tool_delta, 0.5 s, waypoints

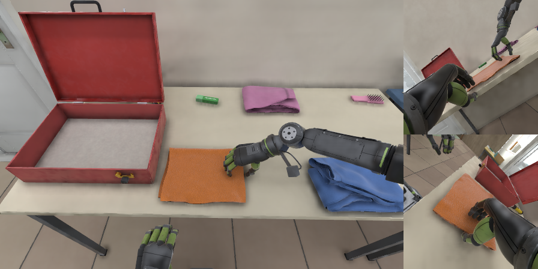R 128 587 350, -12 99 0, -99 -12 2, 46, tips 15 16 124, 21 77 125, 4 77 125, -13 78 122, -28 80 109. L -78 569 141, 13 69 71, -11 72 -68, 18, tips 15 -31 124, 21 -63 125, 4 -63 125, -13 -64 122, -28 -66 109. Base. Head 0 48. Camera 612, 0 74 67, 100 0 0

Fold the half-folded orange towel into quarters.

R500500510500500500499t500500500i500501500r500500500l500499500 L500500500500500500501t500500500i500500500m500500500r500500500l500500500 B500500500
